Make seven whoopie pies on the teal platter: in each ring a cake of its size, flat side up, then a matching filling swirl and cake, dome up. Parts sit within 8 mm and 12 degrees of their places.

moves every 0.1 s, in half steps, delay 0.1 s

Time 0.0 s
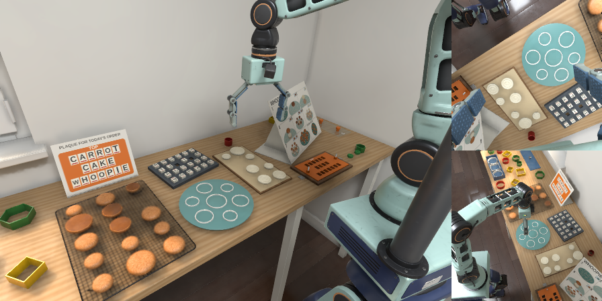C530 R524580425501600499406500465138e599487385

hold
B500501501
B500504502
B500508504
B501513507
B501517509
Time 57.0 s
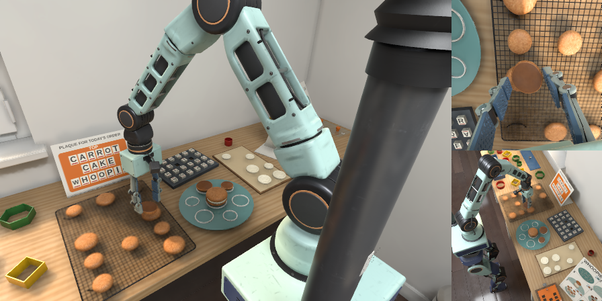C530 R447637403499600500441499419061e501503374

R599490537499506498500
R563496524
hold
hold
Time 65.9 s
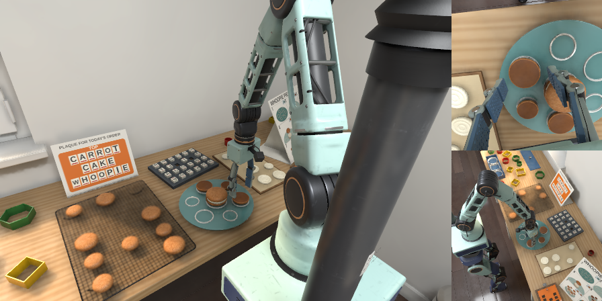C530 R515642429501600499429500430070e532498384

R412476449473536482500
R408484444469540483500
R403488441467542483500
R403492443468542487497
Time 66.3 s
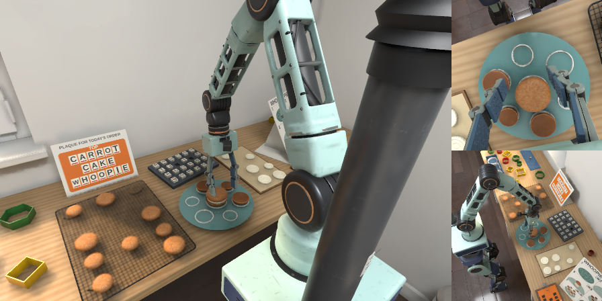C530 R499636419511597479413499450070e520500384

R403494443467542490500
R403498443464542493496
R403502443465540497500
R402506444464540499500
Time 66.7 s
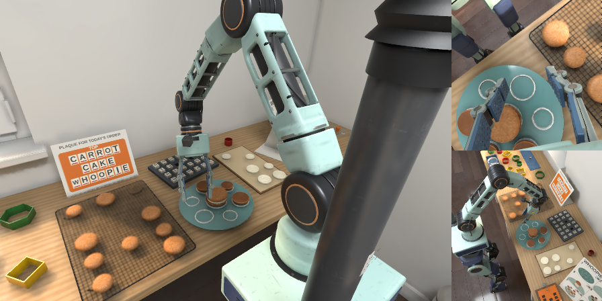C530 R478634406510588454402500479066e510508390

R407512447465540501500
R407522448465540503500
R409530448468540506500
R412536451469540508500
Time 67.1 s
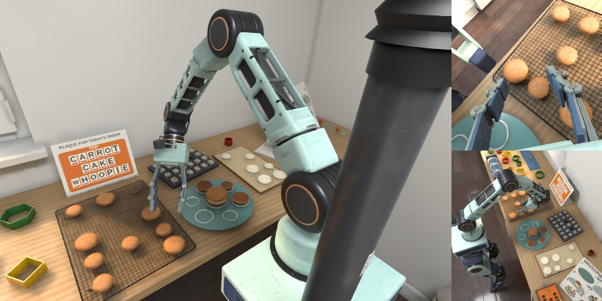C530 R457637394494573432400501509066e503520399

R416540456472538509500
R429538464476532510500
R450530476484524509500
R472520486492514507500
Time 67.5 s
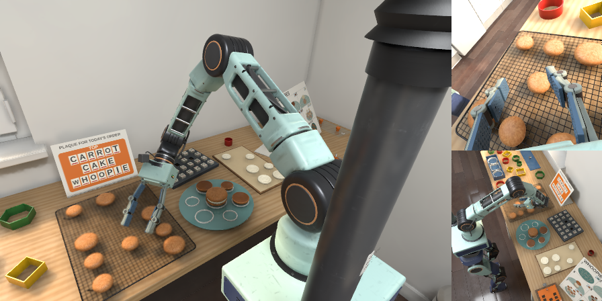C530 R440644384473557422406501534066e501532406

hold
hold
R501500502500502500500
hold
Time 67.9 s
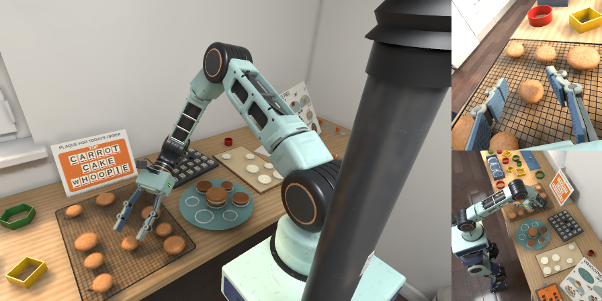C530 R436647382466553422408500539066e501536409

hold
R499502498
R499506496
R498508494
